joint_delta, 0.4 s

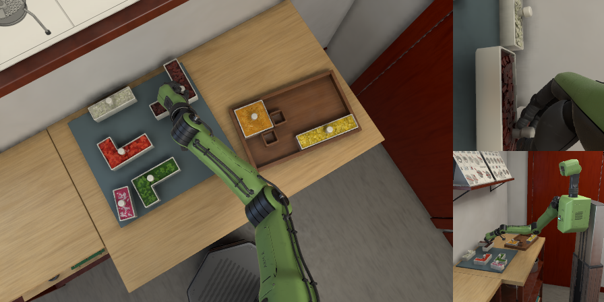R joints 19 35 70 -45 -17, 580 -560 95, 6 -71 -70, 100 7 1, 11, tips 14 32 124, 24 56 126, 6 60 125, -10 43 56. Torso joints 822. Base. Camera 276 -308 1079, 9 -16 -98, -86 -50 0

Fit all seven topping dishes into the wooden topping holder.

R366599770294683489t503520493i497490496m499489495r500499501 B500500500
